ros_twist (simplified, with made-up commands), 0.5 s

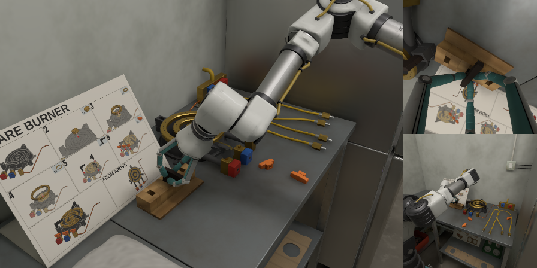R 676 41 891, 53 -2 -85, 4 100 1, 13, tips 0 -17 200, 12 7 200, -7 5 200. Base. Camera 175 614 1489, 48 -69 -53, -82 -57 0

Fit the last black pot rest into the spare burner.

twist: {linear: {x: -0.001, y: 0.000, z: 0.041}, angular: {x: 0.00, y: 0.00, z: 0.00}}
gripper: {position: 0.048}
thumb: {thumb_x: 0.000, thumb_y: 0.064, thumb_z: -0.031}
index: {index_x: -0.072, index_y: -0.043, index_z: -0.043}
middle: {middle_x: 0.066, middle_y: -0.042, middle_z: -0.044}
cmd_vel: {linear: {x: 0.000, y: 0.000}, angular: {z: 0.000}}
